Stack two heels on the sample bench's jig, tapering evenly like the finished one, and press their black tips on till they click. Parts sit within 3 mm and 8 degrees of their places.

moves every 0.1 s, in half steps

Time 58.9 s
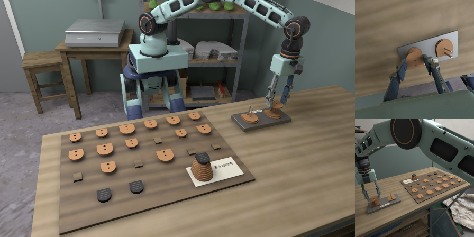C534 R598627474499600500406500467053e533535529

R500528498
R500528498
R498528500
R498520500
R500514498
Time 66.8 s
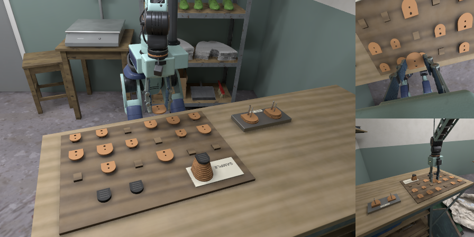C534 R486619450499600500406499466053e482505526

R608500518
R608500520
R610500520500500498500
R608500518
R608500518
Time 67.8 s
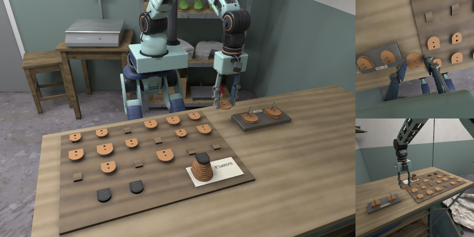C534 R546619460499600500406499466053e505511529

R606500519
R604500519
R589504517
R573508513
R548510507
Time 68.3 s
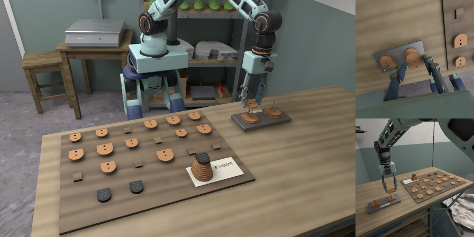C534 R569620464499600500406499466053e517519528

R525512502
R510510501
hold
hold
hold
hold
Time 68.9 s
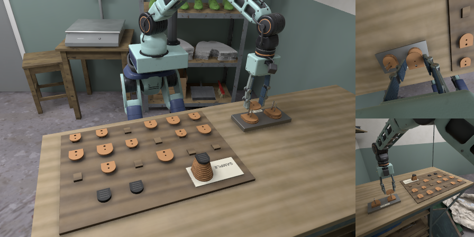C534 R573622464500600499406500466053e519521528

R498502500502502500500
R496504503
R496508501
R498508500
R500510500
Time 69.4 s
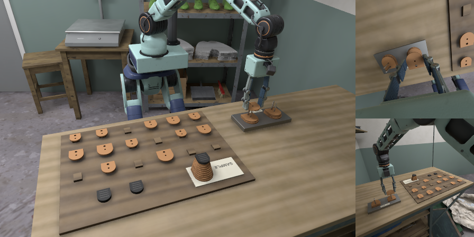C534 R572624464500600500406500467053e519522528

R502508500
hold
R500502500
hold
hold
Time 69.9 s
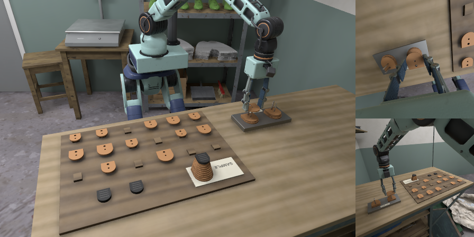C534 R572625464500600500406500467053e519522527

R500508500
R500518500
R500526500500500502500
R500528500
R500528500
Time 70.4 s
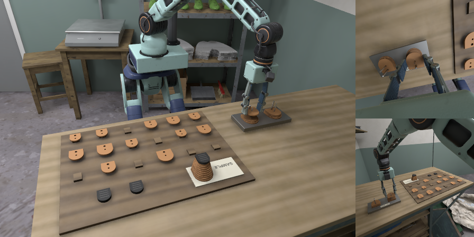C534 R572630464499600501406499467053e521524526

R500526500
R500522500
R500514500
R500506500
hold
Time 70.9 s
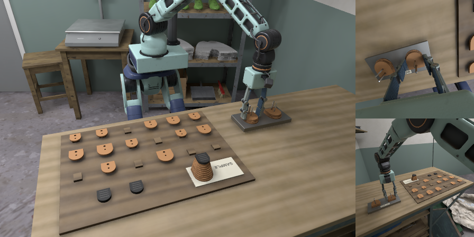C534 R572635464499600500406499467053e521526525

hold
R500500500500500500513
hold
hold
hold
hold
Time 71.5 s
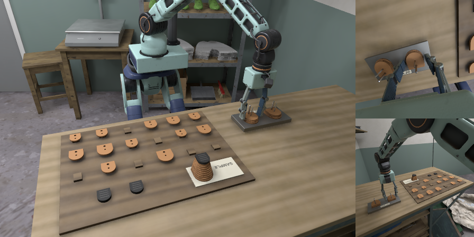C534 R572635464499600500406499467066e522526525

hold
R500492500
R500480500
R496456499
R489434494
R469434480
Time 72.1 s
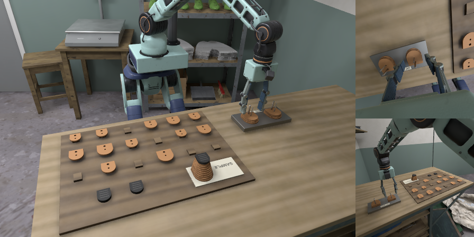C534 R571625464500600500406500467066e519522527

R442460460
R421482445
R412494440
R412498440
R410500439
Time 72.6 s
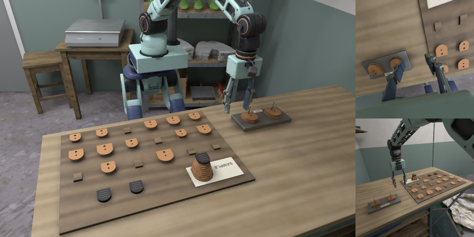C534 R551619450500600500406500467066e509519522

R412502438498500500500
R414500440
R412500440
R410500441
R412500440
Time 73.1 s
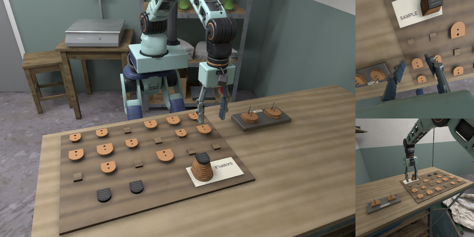C534 R526620434500600500406500467066e499522513

R412500438
R412502440
R410502439
R415510442
R419522443
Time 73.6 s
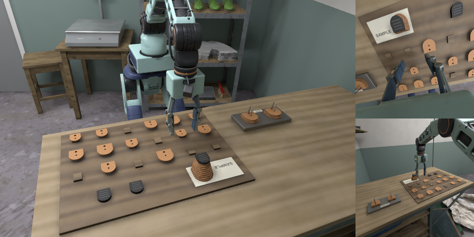C534 R502620418500600500406500467066e488531503

R432536451
R453546467
R475546479
R489534492
R498518498
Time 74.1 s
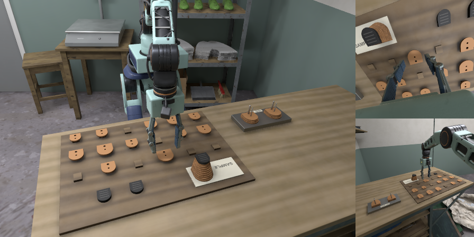C534 R491631410500600500406500467066e483542496

R500508500
hold
R500502500
hold
hold
R500512498
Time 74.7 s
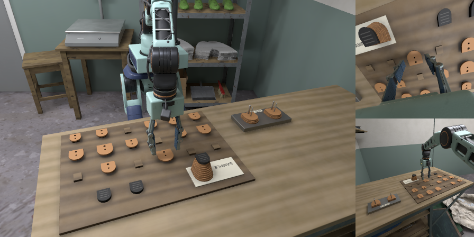C534 R491632410500600500406500467066e483542496

R502524498
R502528498500498498500
R502524500
R498516500
R500508500
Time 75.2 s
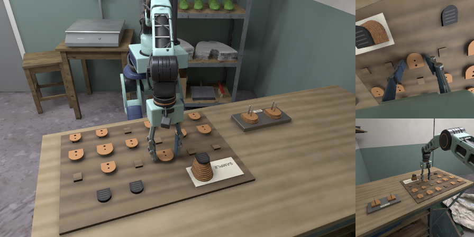C534 R491638410500600500406500466066e483544495

R500502500
hold
hold
R500500500500500500477
hold
hold
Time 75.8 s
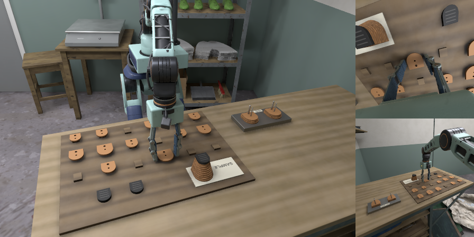C534 R491638410500600500406500466060e483544495

hold
hold
hold
R498498500500500500492
R498486500
R500468500
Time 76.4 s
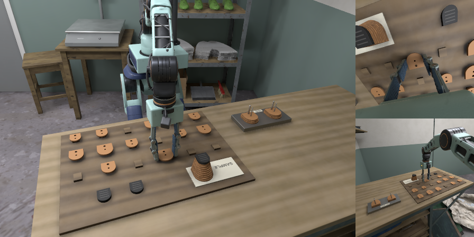C534 R491638410500600500406500466050e483544495

R507442503
R516422510
R540424524e526456528
R564444539
R582470548
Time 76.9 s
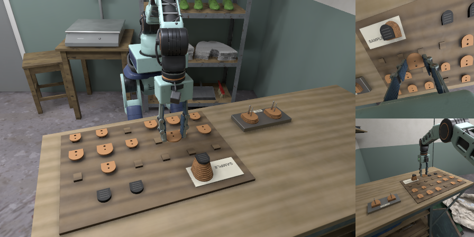C534 R499620414501600499406500466050e487533501

R587490554
R591500555
R593502557
R591500555
R593502557502502500500
